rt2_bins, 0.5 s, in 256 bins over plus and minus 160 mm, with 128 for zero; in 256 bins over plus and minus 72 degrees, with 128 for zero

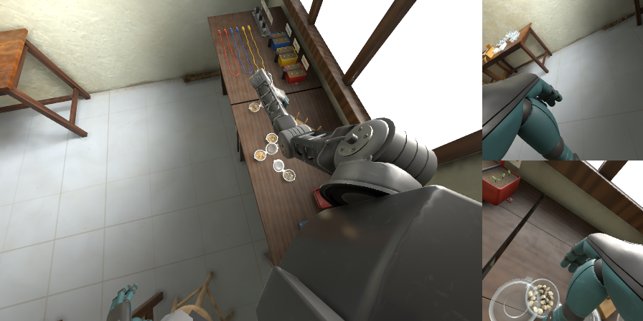R 323 -697 68, 0 0 -100, -83 -55 0, 78, tips 15 0 125, 21 93 126, 4 93 125, -12 94 122. L 362 299 169, 1 0 -100, -90 43 0, 96, tips 15 12 123, 21 -106 124, 4 -106 125, -13 -107 122. Base. Camera 186 -49 859, 17 -32 -93, -88 -47 0

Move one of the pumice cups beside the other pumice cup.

0 132 127 97 127 128 129 48 128 128 128 128 128 128 128 128 128 128 128 128 128 128 128 128 128 128 0 128 128 128 128 128 128 128 128 128 128 128 128 128 128 128
